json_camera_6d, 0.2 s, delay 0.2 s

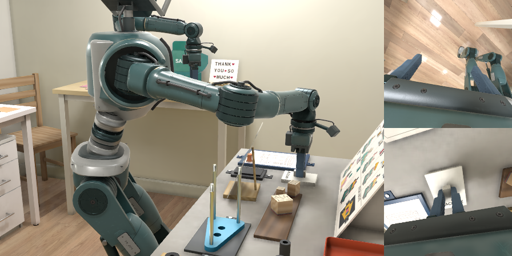R 308 124 1282, 0 97 26, -34 24 -91, 15. L 8 -184 1829, 0 97 26, 8 26 -96, 110. Base. Camera 473, 0 -97 -25
{"right": {"position": [0.308, 0.124, 1.282], "rotation": [0.941, 0.088, -0.327, -0.339, 0.240, -0.910], "gripper": 0.015}, "left": {"position": [0.008, -0.184, 1.829], "rotation": [0.996, -0.024, 0.081, 0.085, 0.255, -0.963], "gripper": 0.110}, "base": [0.000, 0.000, 0.000]}

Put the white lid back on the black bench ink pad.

{"right": {"position": [0.298, 0.099, 1.280], "rotation": [0.941, 0.088, -0.328, -0.339, 0.240, -0.910], "gripper": 0.000}, "left": {"position": [0.008, -0.184, 1.829], "rotation": [0.996, -0.024, 0.081, 0.085, 0.255, -0.963], "gripper": 0.110}, "base": [0.000, 0.000, 0.000]}
